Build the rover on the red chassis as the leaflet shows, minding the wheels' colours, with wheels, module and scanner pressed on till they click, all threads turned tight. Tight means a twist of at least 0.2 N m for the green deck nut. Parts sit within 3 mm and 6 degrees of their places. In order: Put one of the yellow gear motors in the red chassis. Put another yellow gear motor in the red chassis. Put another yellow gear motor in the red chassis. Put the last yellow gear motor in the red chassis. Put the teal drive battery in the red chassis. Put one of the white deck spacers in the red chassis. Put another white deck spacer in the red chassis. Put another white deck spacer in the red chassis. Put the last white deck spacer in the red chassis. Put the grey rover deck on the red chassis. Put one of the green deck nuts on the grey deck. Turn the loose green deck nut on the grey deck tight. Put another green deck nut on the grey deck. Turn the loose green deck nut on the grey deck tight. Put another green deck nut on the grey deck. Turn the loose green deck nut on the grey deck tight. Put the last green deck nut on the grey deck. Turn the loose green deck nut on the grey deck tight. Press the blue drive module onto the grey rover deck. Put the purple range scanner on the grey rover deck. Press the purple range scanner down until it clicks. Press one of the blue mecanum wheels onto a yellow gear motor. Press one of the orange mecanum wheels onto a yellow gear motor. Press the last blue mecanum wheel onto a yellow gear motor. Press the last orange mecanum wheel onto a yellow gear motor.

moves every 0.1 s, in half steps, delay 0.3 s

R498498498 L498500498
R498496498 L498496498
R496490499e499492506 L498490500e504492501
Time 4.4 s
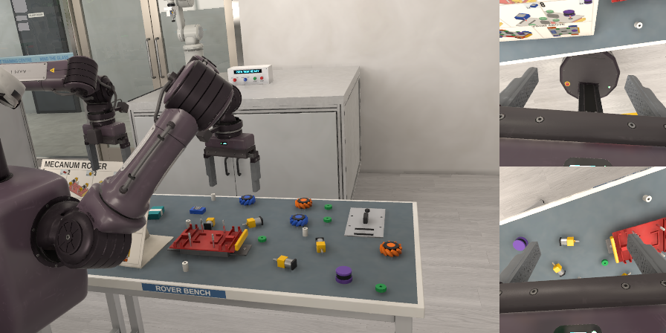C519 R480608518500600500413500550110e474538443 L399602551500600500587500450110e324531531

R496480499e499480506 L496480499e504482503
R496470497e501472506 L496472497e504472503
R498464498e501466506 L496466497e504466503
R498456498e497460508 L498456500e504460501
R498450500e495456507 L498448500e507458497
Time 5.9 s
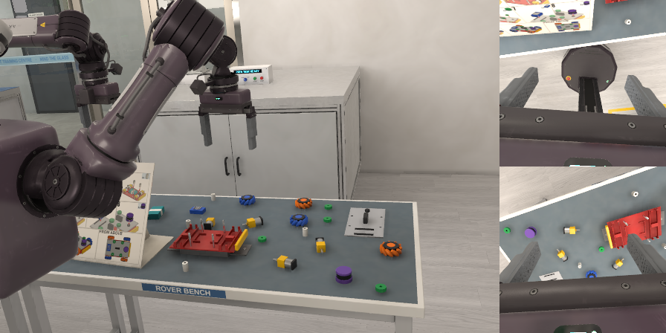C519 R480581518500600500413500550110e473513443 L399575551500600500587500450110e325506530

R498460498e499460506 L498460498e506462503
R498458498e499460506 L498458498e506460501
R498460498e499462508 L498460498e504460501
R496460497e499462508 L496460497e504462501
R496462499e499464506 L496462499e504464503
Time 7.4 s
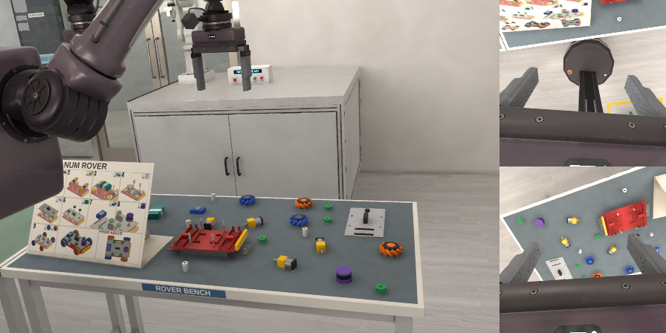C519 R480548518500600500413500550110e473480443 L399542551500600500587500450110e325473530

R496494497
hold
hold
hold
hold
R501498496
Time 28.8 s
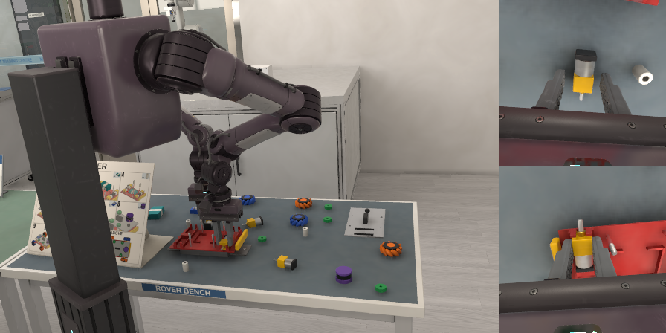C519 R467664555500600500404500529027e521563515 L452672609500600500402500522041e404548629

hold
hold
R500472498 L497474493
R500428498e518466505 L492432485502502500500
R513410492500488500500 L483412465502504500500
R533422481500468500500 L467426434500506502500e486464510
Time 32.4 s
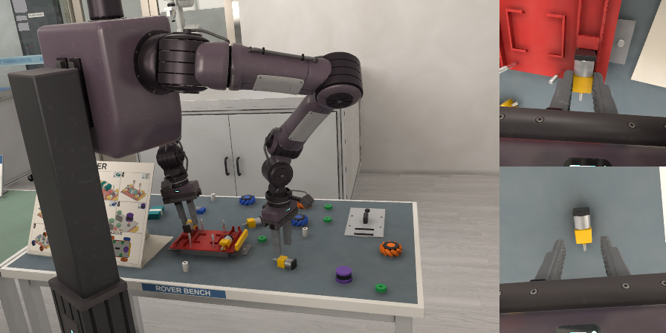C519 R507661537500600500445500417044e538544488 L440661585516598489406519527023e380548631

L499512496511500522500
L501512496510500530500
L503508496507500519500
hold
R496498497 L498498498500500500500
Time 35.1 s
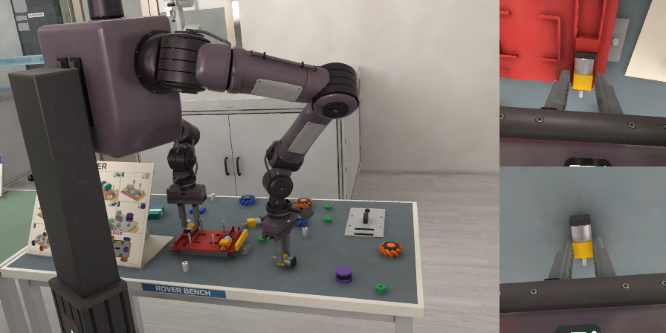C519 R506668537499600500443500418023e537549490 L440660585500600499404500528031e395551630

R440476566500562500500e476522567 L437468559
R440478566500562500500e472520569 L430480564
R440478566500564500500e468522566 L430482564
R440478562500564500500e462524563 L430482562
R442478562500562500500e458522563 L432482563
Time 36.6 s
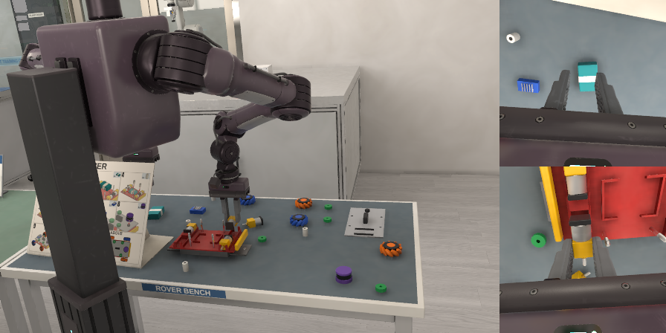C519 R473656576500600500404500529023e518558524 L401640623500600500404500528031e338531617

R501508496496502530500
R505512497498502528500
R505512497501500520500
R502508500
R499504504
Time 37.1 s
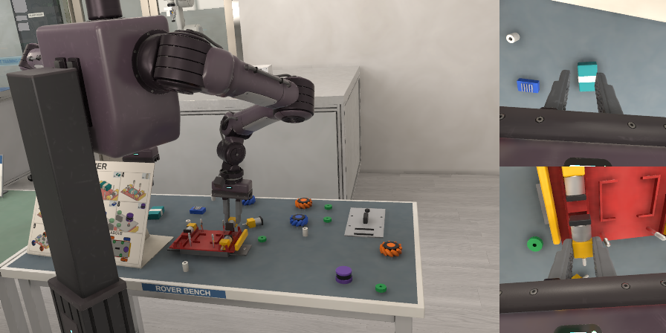C519 R473657576489599498405490529023e520559521 L401640623500600500404500528031e338531617

R498508502502500500500
R498510498504500499500
R505508495507502497500
R507502495506500499500
R503504494503500494500
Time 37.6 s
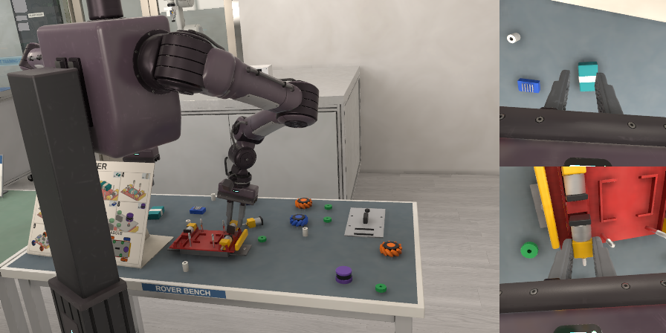C519 R473660576480598499406481529023e521561518 L401640623500600500404500528031e338531617

R501506494502500486500
R499510496498500475500
R496514497492500471500
R496506499495500481500
R498500498499500494500
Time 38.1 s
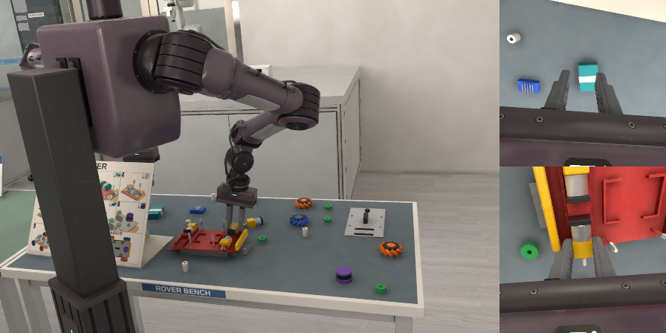C519 R474662576485599504405485529023e521562517 L401640623500600500404500528031e338531617

R501500496500500500500
hold
R501500496500500500510 L500498498500500500513
R499500496500500500508
hold
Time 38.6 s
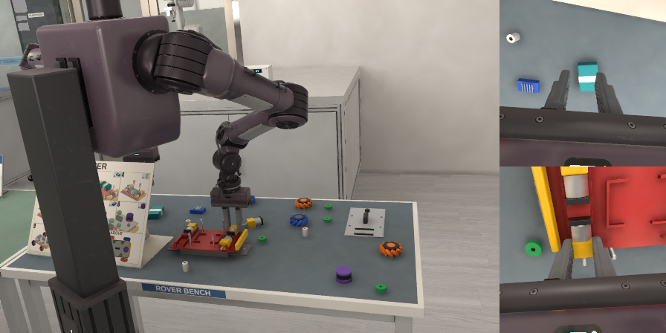C519 R473664576500600500404500529023e516562523 L401640623500600500404500528031e338531617

hold
hold
hold
hold
hold
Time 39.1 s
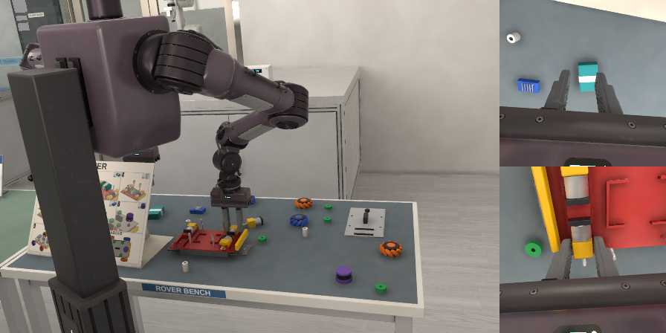C519 R473664575500600500404500529033e516563523 L401640623500600500404500528031e338531617

R500492498 L507500495500502500500
R500454498e511474506 L543510486500514500500
R503414496 L580520478502528500500
R517408478500496500500 L599524474502532500500
R533424454500492500500e546440475 L603522473500532500500
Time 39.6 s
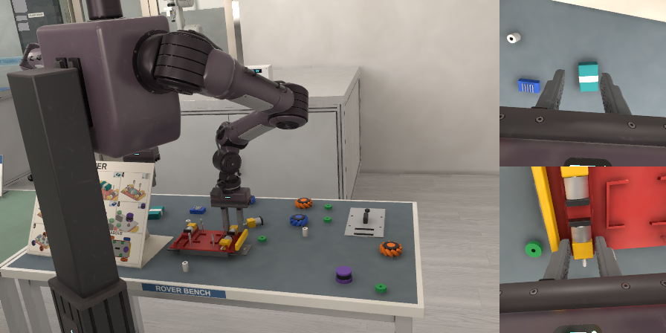C519 R473664575500600500404500529031e516562523 L402640623500600500404500529044e339531617

R545450432500488500500e553442455 L599522472500534500500
R551476415500486500500e551466433 L595522472500534500500
R554488407500486500500e549476414 L595522472500532500500
R558488410498484500500 L599522474500532498500
R558488412498484500500 L597522474500532498500
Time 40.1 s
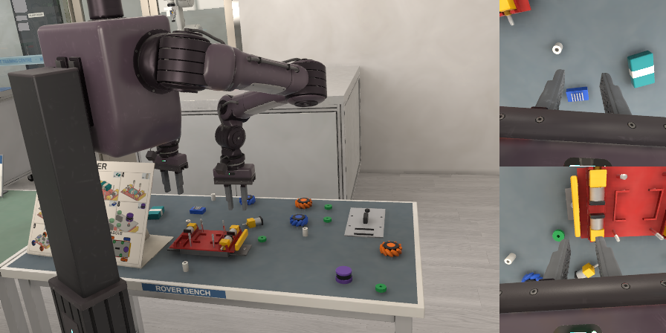C519 R480644567500600500403500523031e527548517 L427647617500600500417500556044e368535632

R558490412500486500500 L597524474500532500500
R558488412500486500500 L599522474500534500500
R558488412500484500500 L597522474500534498500
R555488413500484500500 L595522474500532498500
R556490411498484500500 L593522475500530498500e598516454
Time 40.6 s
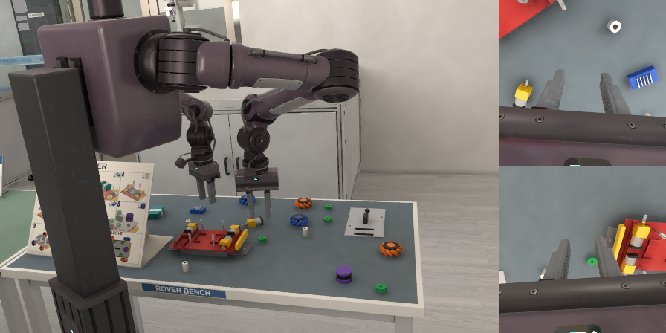C519 R496640542500600500400500509031e538542489 L455654610499600500438500579044e398542632

R556490411498484500500 L582520478500524498500
R555488413500486500500 L569516484502518498500
R555488413500486498500 L538510491500510500500
R553490415500484498500 L509502497
R548506424498486500500 L494498501
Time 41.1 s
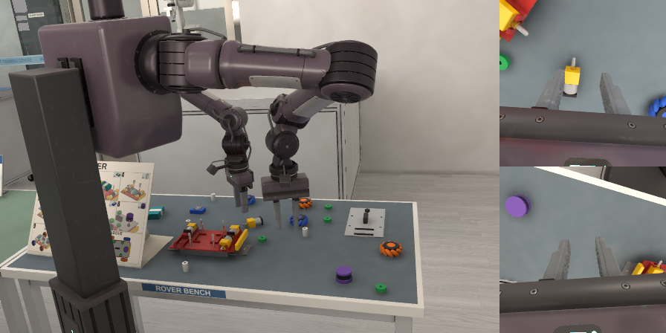C519 R512637518500600500400500493031e536535456 L481660603500600500464500593044e424546621

R540524437498488500500
R522520463
R506506487
hold
hold
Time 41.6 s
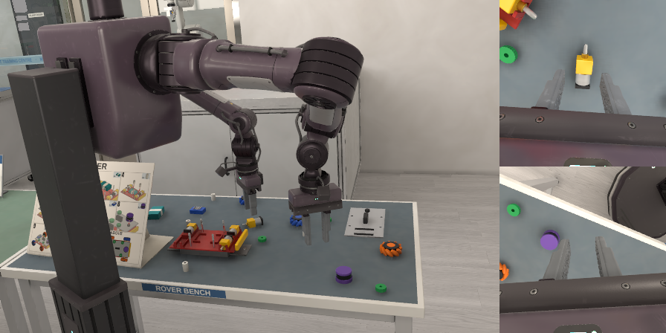C519 R527638496500600500402500480031e523532432 L486662602500600500468500595044e429548618

hold
hold
R496498501 L496498501
hold
R496498501 L496500501
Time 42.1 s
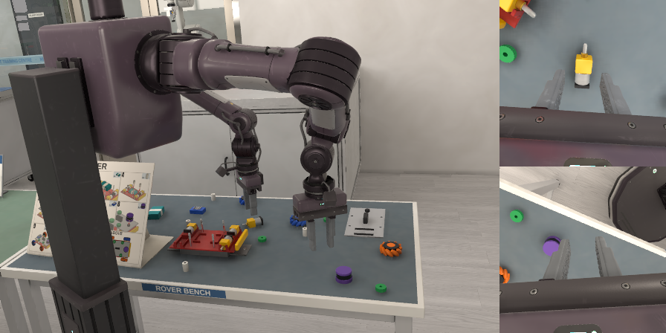C519 R528639494500600500402500480031e523531431 L486662602500600500468500595044e429548618

hold
hold
L496498499
L496510499
L496532499
L496544497
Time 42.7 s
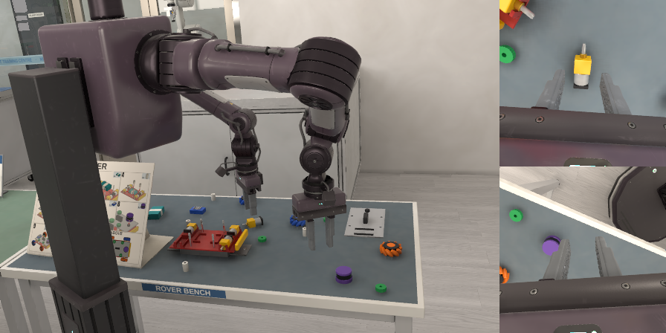C519 R527639495500600500402500480031e523532431 L486662602500600500468500595044e428548618

L496540499502498498500
L496526499
L498510500500500500500
hold
hold
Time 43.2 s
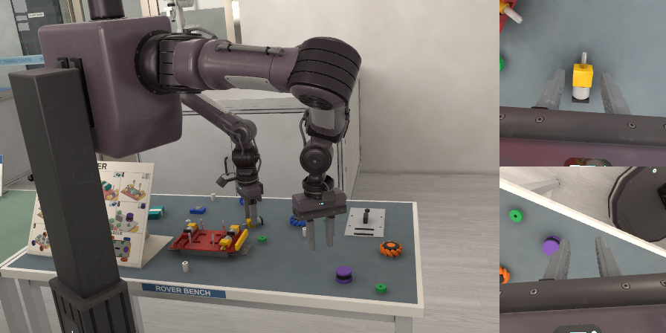C519 R528639495500600500402500480031e523532431 L486671602500600501467499595044e430553615

hold
L496498499500500498460
L496498499500500498460
L498498500500500500460
hold
hold
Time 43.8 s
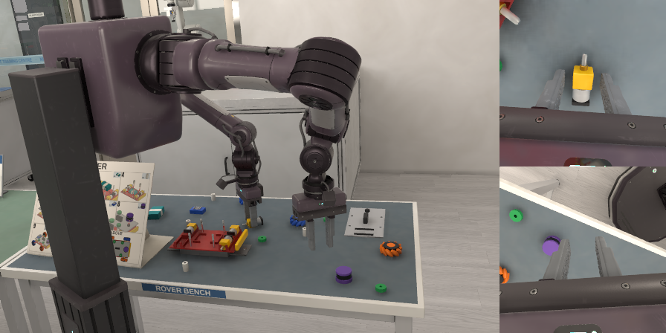C519 R527639495500600500402500480031e523532431 L486671602500600500468500595044e430554614

L496498499500500500464
hold
hold
L492474497500498500500
L483432491500492500500
L463416478500482500500
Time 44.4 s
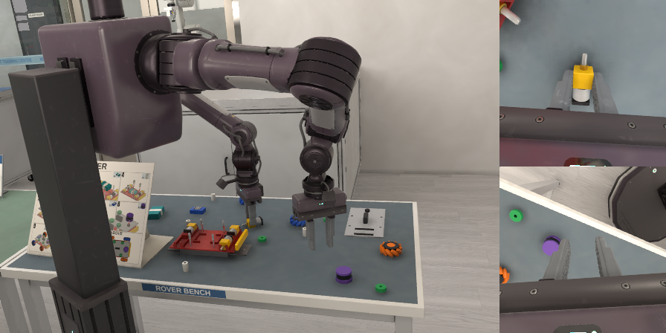C519 R527639495500600500402500480031e523532431 L486671602500600500468500595023e430554614

L435432460500468500500
L417452449498458500500
L411460444498456500500e447490528
L410468440500454500500e455498519
L410474440500454502500
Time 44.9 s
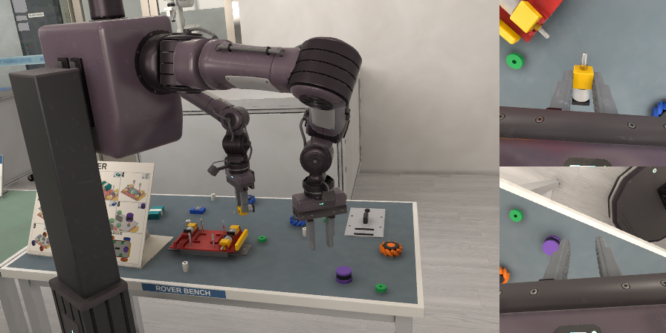C519 R527639495500600500402500480031e523532431 L478657597500600501454499589023e421547623

L410482438500454502500
L411488434500454500500
L413494432500454500500
L411500432500454500500e482528497
L429520447500464500500
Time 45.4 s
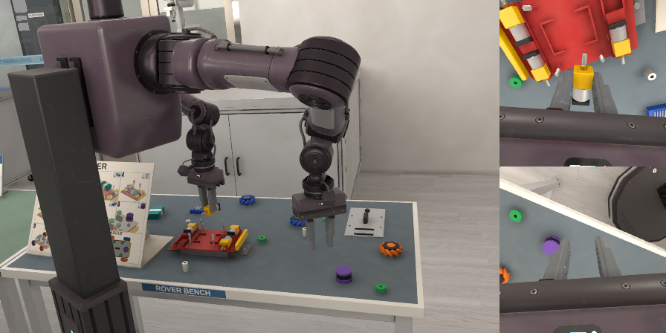C519 R527639495500600500402500480031e523531431 L453648580500600500421500561023e407548628

L460550470500480502500
L484552487498492502500
R500498502 L494526497
hold
hold
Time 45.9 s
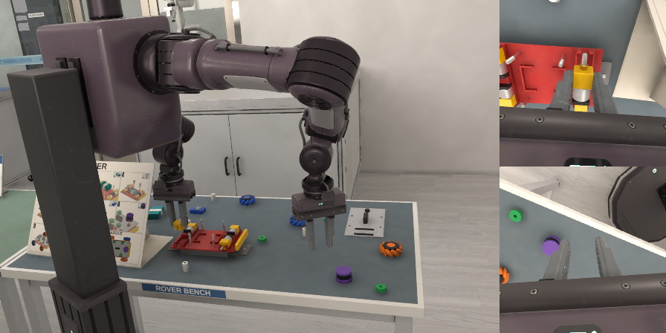C519 R527639495500600500402500480031e523531431 L434653565499600501405499530023e402557627

hold
L498504500505500491500
L498510500509500483500
L498512500506500485500
L496512499503502490500
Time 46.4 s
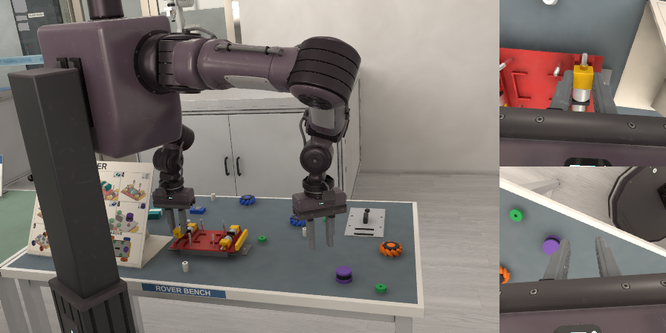C519 R528639495500600500402500480031e523531431 L434657565499600500404499529023e401558626

L496510497
L497506495
L496506497498500500500
L496508497494500501500
L494506499494500501500
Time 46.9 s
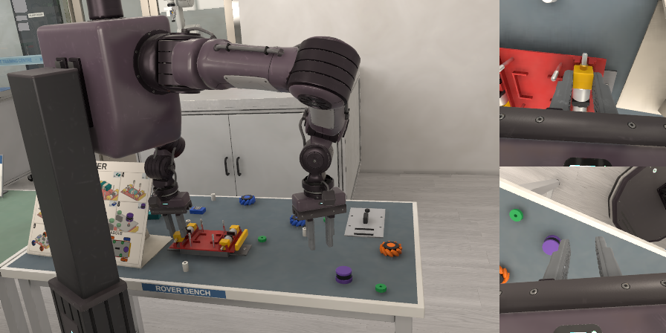C519 R527639495500600500402500480031e523531431 L434660565510599505405508530023e398560626

L491502503496500501500
L494504501495500503500
L496510501497500508500
L498514502498500512500
L498510502502500514500
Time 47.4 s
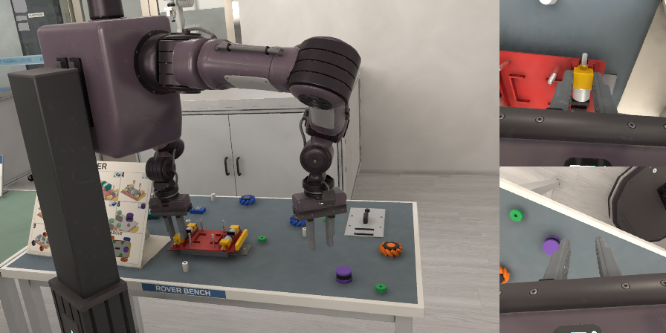C519 R528639495500600500402500480031e523531431 L433662565509600501405508529023e396559627

L498504502
L498500500502500502500
hold
hold
hold
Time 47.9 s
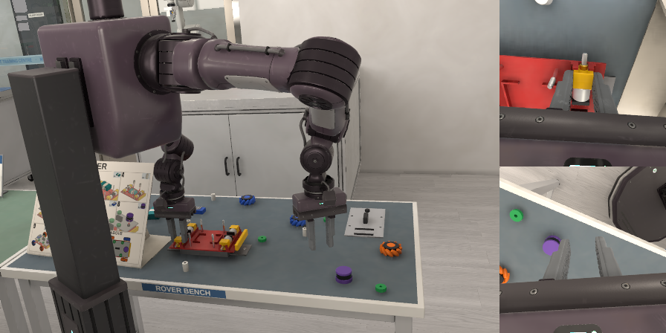C519 R528639495500600500402500480031e523531431 L433664565500600500404500529023e401561625

hold
hold
L500502500
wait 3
R498498500500498500505 L498502502500500500510
L498502502500500500508
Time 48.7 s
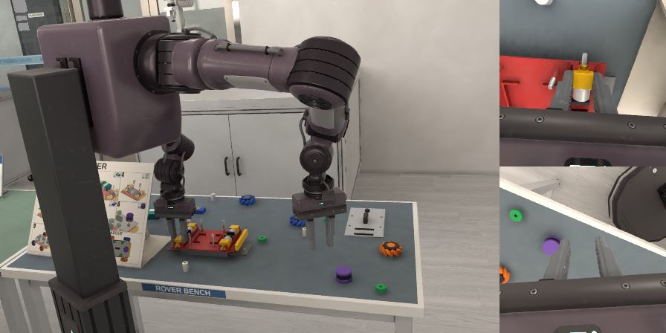C519 R527639495500600500402500480031e523531431 L434664565499600500404499529023e401562625

hold
hold
hold
hold
R495500519 L498476500
R494504552504496501500 L498434500500500498500e504468515
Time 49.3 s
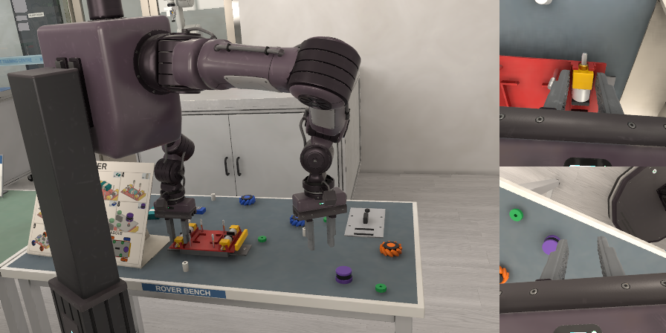C519 R528639495500600500402500479036e523531431 L434664565499600500404499529031e401562625

R496508580504492501500 L502412512
R498510595502490500500e555510593 L509418536500498500500
R495510598500488500500 L515442561
R495508598498488498500 L522474584500496500500
R494508596498490498500 L524494595500496500500
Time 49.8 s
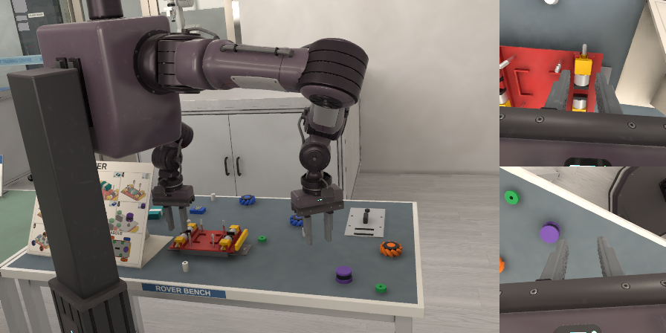C519 R527640505499600502403500476036e529533440 L434652566500600500404500529031e401556627

R496508596500490500500 L526500597500496500500
R494508594500488500500 L528498597500496500500
R496508596500488498500 L528498597500496500500
R498510597500490500500e497510603 L522500596500496500500e485480504
R498510597500490500500 L508504596500496500500e483480504
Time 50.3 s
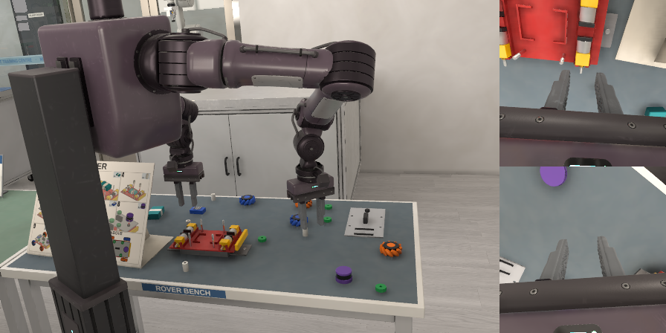C519 R527644533499600501406500466036e539537469 L441645589500600500403500526031e390545632

R498508597500490498500 L488508595502494498500
R496508596500490498500 L461512587502494498500
R495516590500490500500 L435516571500496500500
R494532578500490500500 L417520552500496500500
R498550552 L411522541502496500500
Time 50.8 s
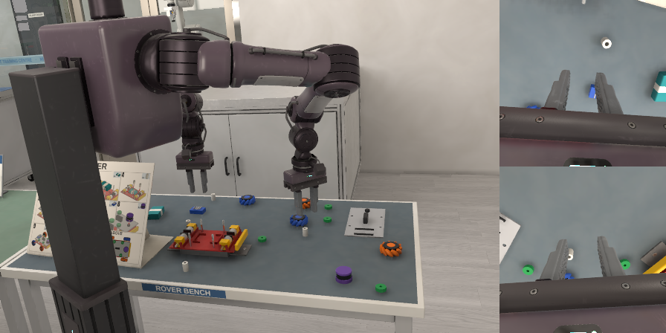C519 R527647560500600500410500456036e537541497 L445646616500600500402500522031e382540633

R501562520502498498500 L408522535502496500500
R502550498 L408520531500496500500
R501522494 L409520529500496500500
R501504496 L415530528500496500500
L425546527502496500500
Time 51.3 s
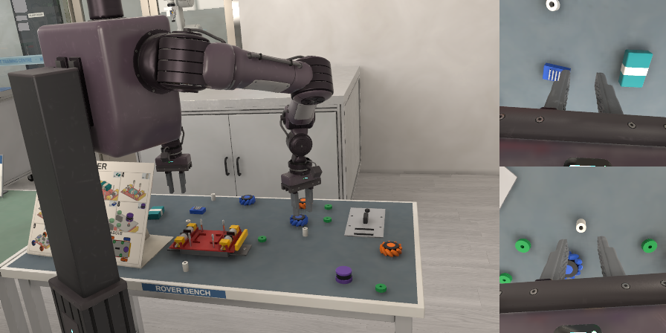C519 R526658579500600499413499450036e528549516 L422652632500600500402500518031e362538630

L449542519
L479520507
hold
hold
L501496496
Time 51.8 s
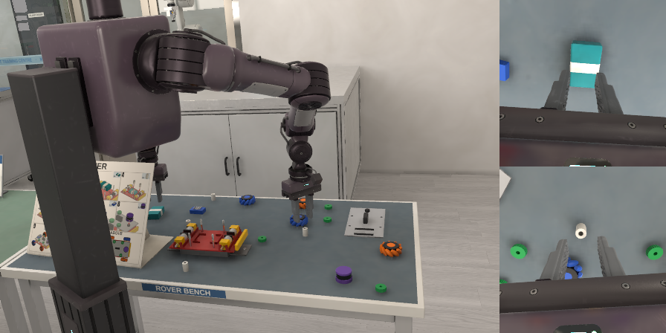C519 R526661578500600500413500450036e527551516 L401662640500600500401500515031e351538625

hold
R501498496
L501496496
R503498494
hold
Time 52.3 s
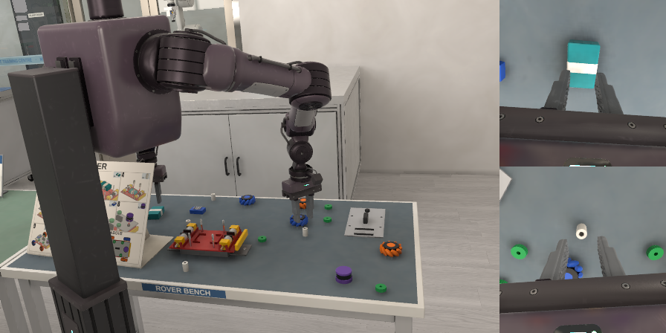C519 R526661578500600500413500450036e527550516 L401662640500600501401500515031e351538625

hold
hold
L500498498500500500535
hold
hold
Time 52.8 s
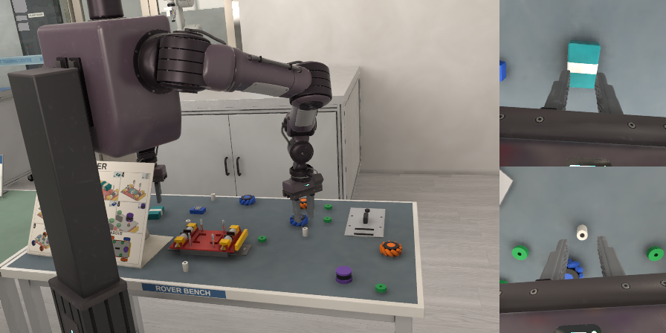C519 R526661578500600500413500450036e527550515 L401662639500600501401500515031e351538625

hold
hold
hold
L499502496
L499522496e519506509
L501542496e532518513
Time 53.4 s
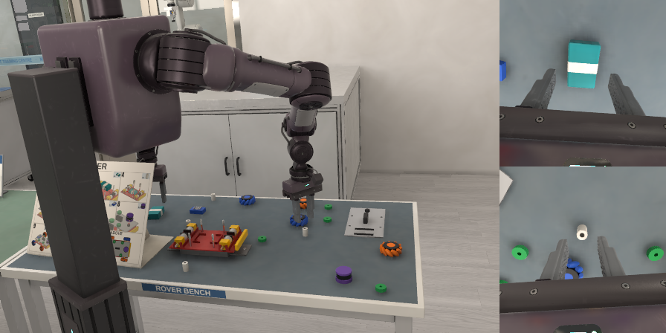C519 R526661578500600500413500450036e527550515 L401662640500600500401500515066e351538625

L503544496e534518513
L499536496e525518508
L500518498e516512504
hold
hold
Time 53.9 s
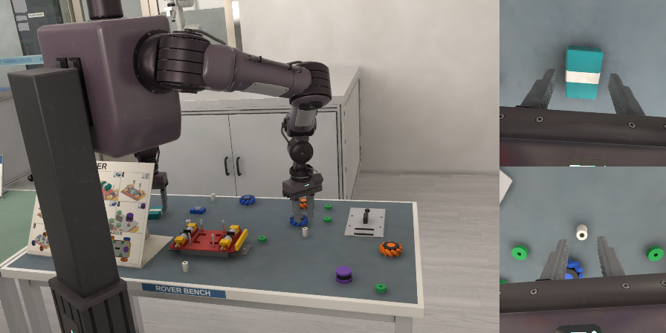C519 R526661578500600500413500450036e527550515 L401670639500600500401500514066e356541627

hold
L500498498500500500460
L500498498500500500460
L500498498500500500460
hold
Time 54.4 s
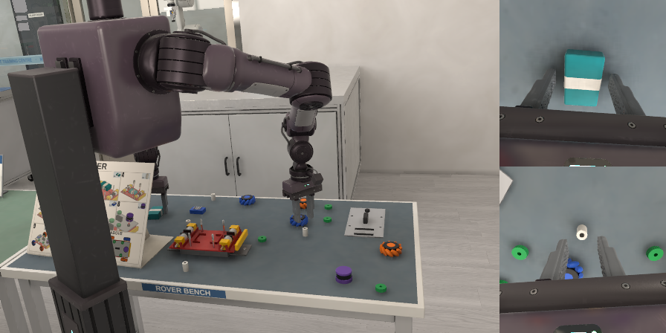C519 R526661578500600500413500450036e527550515 L401672639500600500401500515066e357542627

L499498496500500500460
L499498496500500500460
L500498498500500500490
L500498498500500500490
L500490498500500500490
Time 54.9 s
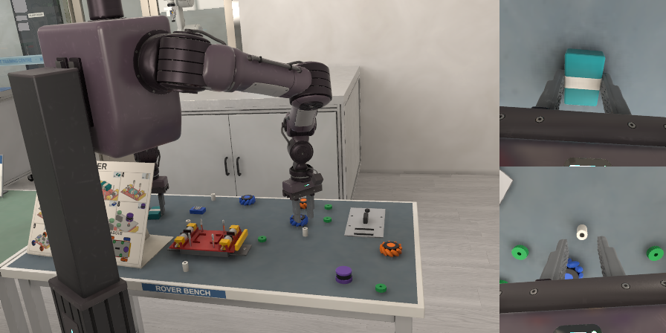C519 R526661578500600500413500450036e527550515 L401672639500600500401500514043e357542627

L500452498
L503414494500496500500
L516406474500486500500
R499498496 L531422454500476500500
L548452434500464500500
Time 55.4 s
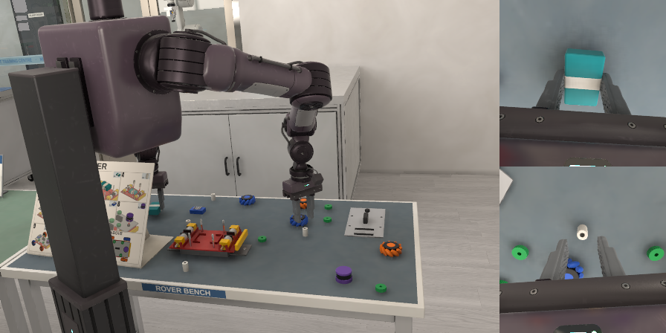C519 R526661578500600500413500450036e527550515 L401665639500600500401500514043e355540626

L560478422500454500500
L563492416500452500500e551516524
L563494416500452500500e563518526
L561494414498452500500e571520525
L561492414498450500500
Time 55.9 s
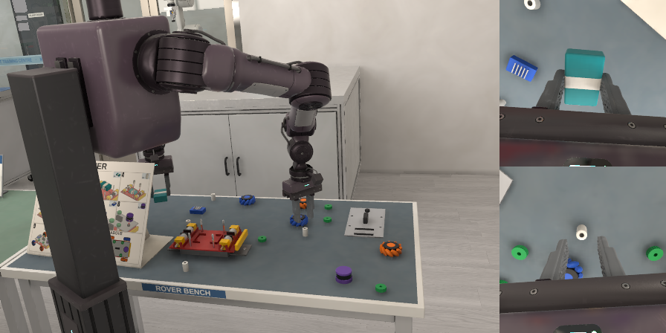C519 R526661578500600500413500450036e527551515 L413651624500600501402500482043e351537625

L561492416500450500500
L561492414500450500500
L561494414500450500500
L563494416500450500500
L563492416500452500500e603536487
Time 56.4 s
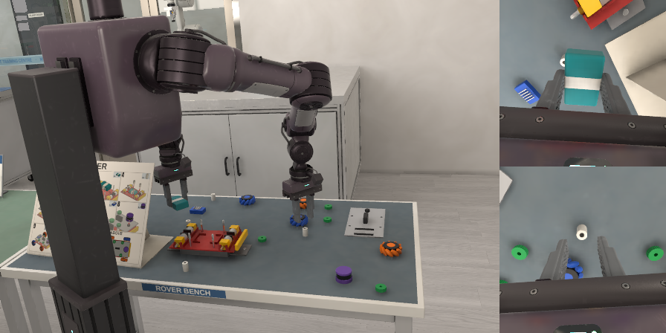C519 R526661578500600500413500450036e527550515 L430650601500600500420500440043e371543631

L561494416500452500500e602534479
L559506420500452500500e594540468
L551522427500458500500e586534464
L531546456500474500500e560518475
L508560487e522516485
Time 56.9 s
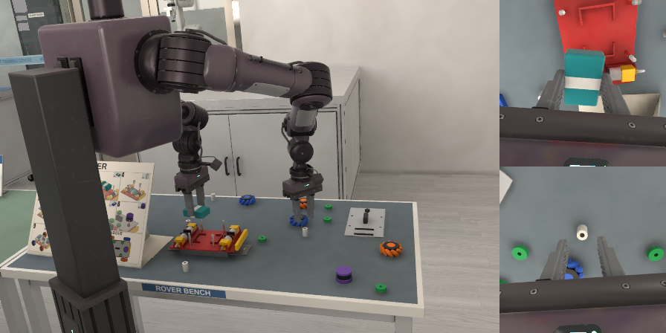C519 R526661578500600500413500450036e527550515 L448649578500600500456500410043e398554629

L498538502e499512494
L496510501e496502499
L496500501500500498500e498498502
hold
hold
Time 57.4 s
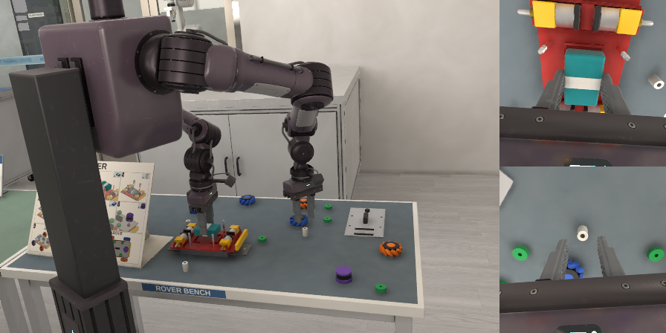C519 R527661578500600500413500450036e527550515 L454659570499600500471500404043e411561622

L500498498495498507500
L498502498488498512500
L496504497488500514500
L496504499488498512500
L498508498493498507500
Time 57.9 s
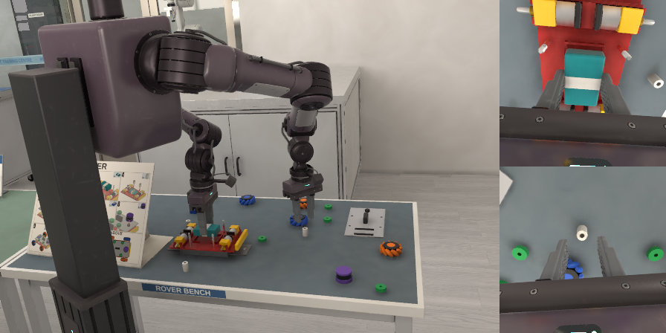C519 R526661578500600500413500450036e527550515 L454660570496600497472496404043e411561622

L498510498
L502506500
L508502503
L506502503505500495500
L500504500512500488500
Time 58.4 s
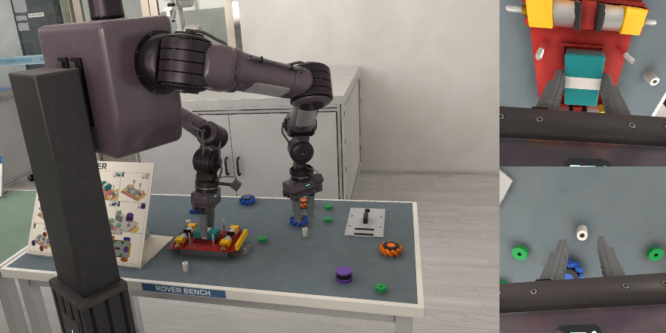C519 R526661578500600500413500450036e527550515 L453662570489599490473488404043e412562621

L498508498515500484500
L498508498512500486500
L498504498
hold
L498500498
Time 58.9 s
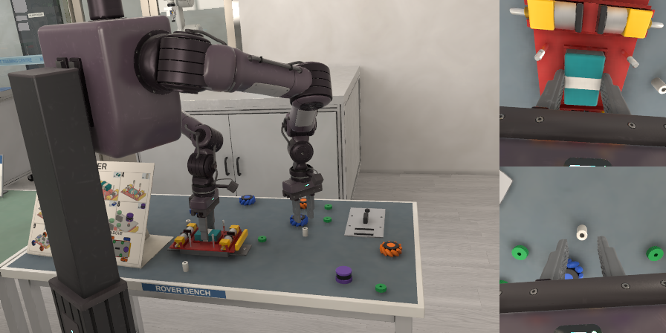C519 R526661578500600500413500450036e527550515 L454664570498600498472498404043e411563621

hold
R498502498
R500522498
R500542500500498500500
R498544500e474524522
R498536498e479518519
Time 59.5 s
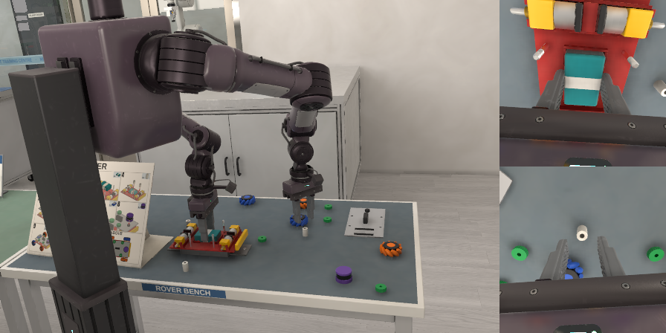C519 R526662578500600500413500450036e527551515 L454664570499600500472500404043e410563621

R498520498
hold
hold
R500496498500500500464 L498500498500500498510
L498500498500500498509
